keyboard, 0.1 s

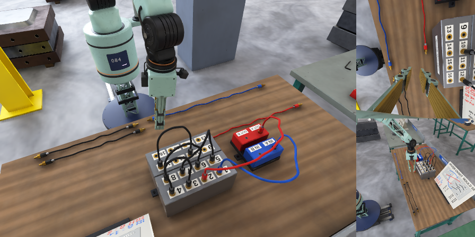R -88 583 530, -12 99 -3, 13 -1 -99, 29. Base. Camera 721, -2 73 68, 100 3 0

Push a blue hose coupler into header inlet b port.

> d5 f7 w20 k1 q2 j5
